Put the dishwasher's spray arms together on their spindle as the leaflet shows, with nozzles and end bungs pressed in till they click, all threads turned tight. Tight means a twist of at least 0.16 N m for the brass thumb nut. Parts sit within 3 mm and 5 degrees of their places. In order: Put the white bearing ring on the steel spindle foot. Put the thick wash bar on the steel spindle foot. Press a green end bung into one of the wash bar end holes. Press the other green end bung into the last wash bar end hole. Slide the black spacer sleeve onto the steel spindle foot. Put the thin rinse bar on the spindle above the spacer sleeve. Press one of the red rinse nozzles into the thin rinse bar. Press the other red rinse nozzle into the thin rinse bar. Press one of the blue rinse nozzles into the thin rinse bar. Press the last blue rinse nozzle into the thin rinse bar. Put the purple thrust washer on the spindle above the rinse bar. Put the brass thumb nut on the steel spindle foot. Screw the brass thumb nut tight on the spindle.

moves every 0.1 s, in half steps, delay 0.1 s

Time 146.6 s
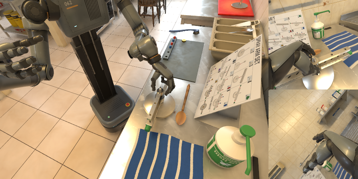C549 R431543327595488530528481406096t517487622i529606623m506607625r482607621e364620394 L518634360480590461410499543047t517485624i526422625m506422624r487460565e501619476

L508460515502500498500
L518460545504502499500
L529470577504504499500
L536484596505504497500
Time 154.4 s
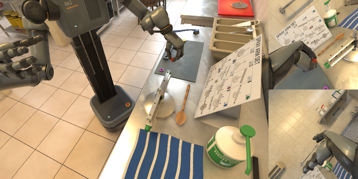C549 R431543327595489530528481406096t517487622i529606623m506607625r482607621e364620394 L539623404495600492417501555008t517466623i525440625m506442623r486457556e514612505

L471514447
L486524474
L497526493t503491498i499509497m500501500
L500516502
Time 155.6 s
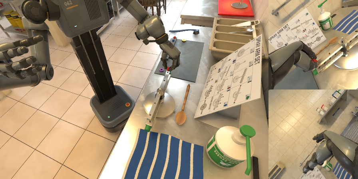C549 R431543327595489530528481406096t517487622i529606623m506607625r482607621e364620394 L532627392495599491416500555009t518466624i525440625m506442623r486457556e513613494

L496504497501500496500
L494508497501500492500
L496512497499500494500
L498514500496500499500
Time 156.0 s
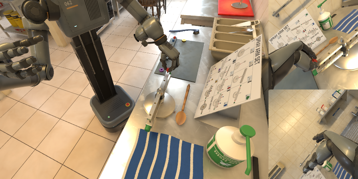C549 R431543327595489530528481406096t517487622i529606623m506607625r482607621e364620394 L532628391498600492416503555009t518466624i525440625m506442623r486457556e513613494

L500512502496500501500
L501510504496500501500
hold
L501504504
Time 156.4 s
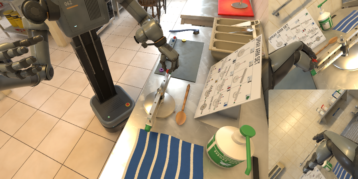C549 R431543327595489530528481406096t517487622i529606623m506607625r482607621e364620394 L532630391497599489416504555009t518466624i525440625m506442623r486457556e512614496

L503502505
L503502505
Lt501489497i499510497m500502499
hold
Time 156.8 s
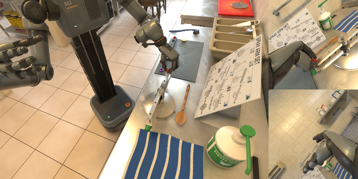C549 R431543327595488530528481406096t517487622i529606623m506607625r482607621e364620394 L532631392497599489416504555009t518466624i525440625m506442623r486457556e512614497

Lt502487496i499511496m500503498
Lt502486495
hold
Li499511496
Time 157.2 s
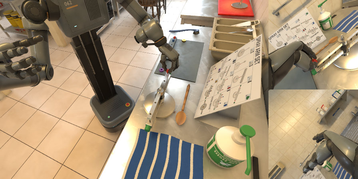C549 R431543327595488530528481406096t517487622i529606623m506607625r482607621e364620394 L532631392497599489416504555008t517466623i525440625m506442622r486457556e512614497

Lt502488496m500502499
L500506500t503480493i499515495m500505498
L500512500t504476490i499517493m500508496
L500516500498500498500t504473488i498519492m500509495
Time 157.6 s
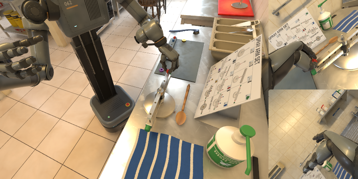C549 R431543327595488530528481406096t517487622i529606623m506607625r482607621e364620394 L532631392497599489416504555008t517466623i525441625m506443622r486457556e512614497

L500518500t504472488i498520492
L500522500
L500524498e501498504
L500522498502500500500
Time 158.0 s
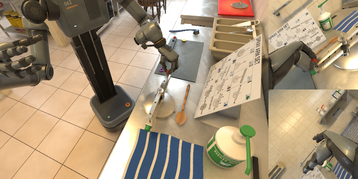C549 R431543328595488530528481406096t517487622i529606623m506607625r482607621e364620394 L532633392499599487416506554007t517465623i525441625m506442622r486457556e511615498

hold
hold
hold
L498508500504500501500
L498502500506500499500
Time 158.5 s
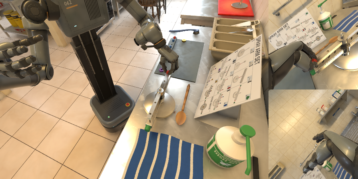C549 R431543328595488530528481406096t517487622i529606623m506607625r482607621e364620394 L532633392499599487416507554007t517465623i525441625m506442622r486457556e512614499

L500496498506500499500
L500492498504500499500t504479492i499515494m500507497
L500494498502500498500t501493498i500505498m500503499
Lt500501500i500499500m500499500
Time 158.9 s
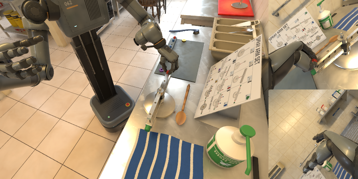C549 R431543327595489530528481406096t517487622i529606623m506607625r482607621e364620394 L532632392500600491416505555007t517465623i525441625m506442622r486457556e512614497

Lt500501500i500499500
Lt500501500i500499500m500498500
Lt500502500i500498500m500497500
Lt500505500i501493500m500493501r500501502
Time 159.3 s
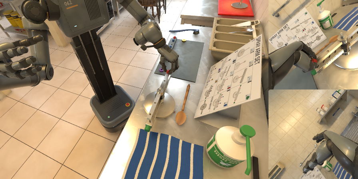C549 R431543327595489530528481406096t517487622i529606623m506607625r482607621e364620394 L532632392501600491416505555011t516468623i525439625m506441622r486457556e513614496

Lt500510500i501489499m500488501r500501505
Lt500508500i501493499m500491501r500503506
Lm500496501r500502506
L500496502r500501505
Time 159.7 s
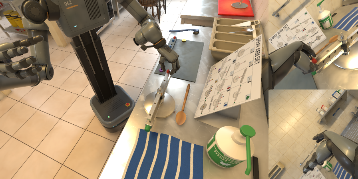C549 R431543327595489530528481406096t517487622i529606623m506607625r482607621e364620394 L532632392501600491416505555030t516476623i526429624m506430623r487459561e513614496

L500478502
L501460504r500500502
L513460524500494500500
L523474550500486502500
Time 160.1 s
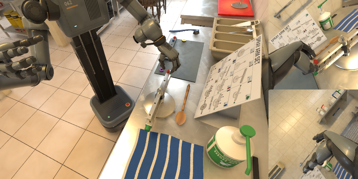C549 R431543327595489530528481406096t517487622i529606623m506607625r482607621e364620394 L532628392501600491416505555031t516477623i526429624m506429624r487460566e513613495

L534496574502482502500
L540512589502482502500
L541520595500482502500e485498587
L539524595500484502500
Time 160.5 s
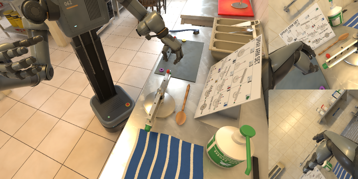C549 R431543327595488530528481406096t517487622i529606623m506607625r482607621e364620394 L539626407500600492410504544032t516477623i526429624m506429624r487460566e512613506

L537524594500484500500
L535522594500482500500
L535522594502480502500
L534520596502480502500
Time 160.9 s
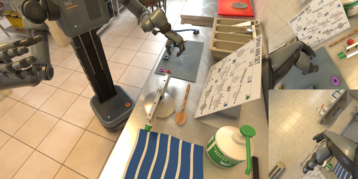C549 R431543327595489531528481406096t517487622i529606623m506607625r482607621e364620394 L547631428500600491405503532032t516477623i526429624m506429624r487460566e506612525

L530518597500480500500
L528516599500480500500e454484566
L526514599500480502500e453482560
L526514599502480502500e450482553
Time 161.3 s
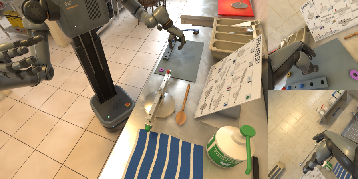C549 R431543327595488530528481406096t517487622i529606623m506607625r482607621e364620394 L554635449500600490402502518032t516477623i526429624m506429624r487460566e496610540

L524514601502482500500
L524512601500482500500
L521512602500482500500
L519512602500484500500
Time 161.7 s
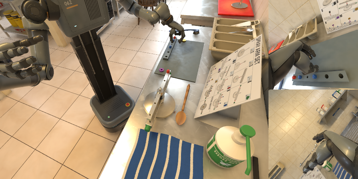C549 R431543327595488530528481406096t517487622i529606623m506607625r482607621e364620394 L560638471500600490400501503032t516477623i526429624m506429624r487460566e484606551

L520512600500484502500
L520514600500484502500
L520516598500484500500e460482522
L517518593502484500500
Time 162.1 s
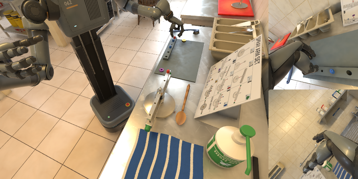C549 R431543327595488530528481406096t517487622i529606623m506607625r482607621e364620394 L564641493500599490400499491032t516477623i526429624m506429624r487460566e472603557

L513522577502486500500
L510526556500490500500
L506528529500494500500
L503528510
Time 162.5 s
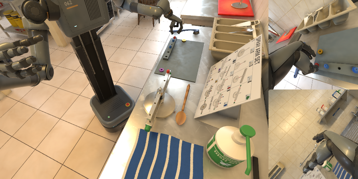C549 R431543328595489530528481406096t517487622i529606623m506607625r482607621e364620394 L567645510501599490402499481032t516477623i526429624m506429624r487460566e466601559

L500518500
hold
hold
hold
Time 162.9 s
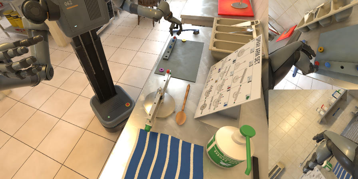C549 R431543327595489530528481406096t517487622i529606623m506607625r482607621e364620394 L568649511501600490402499480032t516477623i526429624m506429624r487460566e465602558

hold
L500512502
L500526502500498500500
L500528502
L500522502
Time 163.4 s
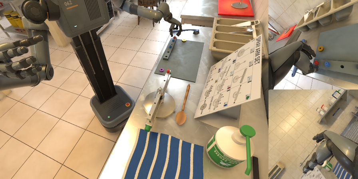C549 R431543327595489530528481406096t517487622i529606623m506607625r482607621e364620394 L568652512501600490402499480032t516477623i526429624m506429624r487460566e464603558

hold
hold
hold
Lt500496500i500504500m500504500
L500502500
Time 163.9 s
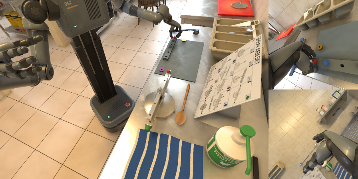C549 R431543327595489530528481406096t517487622i529606623m506607625r482607621e364620394 L568655512501600490402499479032t516477623i526429624m506429624r487460566e464604557

Lt500496500i500504500m500504500
Lt500497500i500504500m500504500
Lt500497500i500504500m500504500
Lt500497500i500504500m500504500
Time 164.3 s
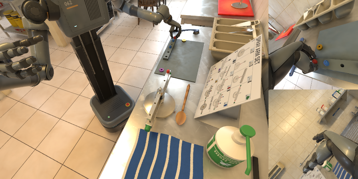C549 R431543327595489530528481406096t517487622i529606623m506607625r482607621e364620394 L568655512501600490402499479022t516473623i525434624m506434624r487460566e464604557

Lt500497500i500504500m500504500
Lt500497500i500504500m500504500
Lt500496500i500504500m500504500
Li500504500m500504500
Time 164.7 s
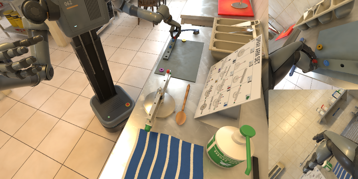C549 R431543327595488530528481406096t517487622i529606623m506607625r482607621e364620394 L568655512501600490402499479014t516469623i525439624m506440624r487460566e464604557

Lt500501500i500499500m500504500
Li500499500m500504500
Lt501495499i500503499m500500499
Lt501488497i499506498m500501498r500499498
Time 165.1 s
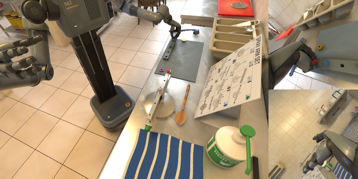C549 R431543327595488530528481406096t517487622i529606623m506607625r482607621e364620394 L568655512501600490402499479012t516470624i525439625m506444624r487460566e464604557

Lm500501499r500500497
Li500506499m500504499r500500497
Lt502490497i499506498r500500497
Li499507498r500500497
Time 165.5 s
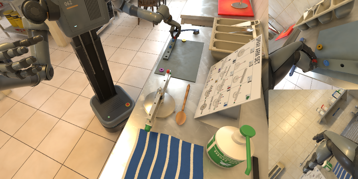C549 R431543327595488530528481406096t517487622i529606623m506607625r482607621e364620394 L568655512501600490402499479009t516467623i525440625m506443624r487460564e464604557

Lt502489497m500504498r500500497
Lr500500497
hold
L500488500t502488497i499507498m500504498r500499498
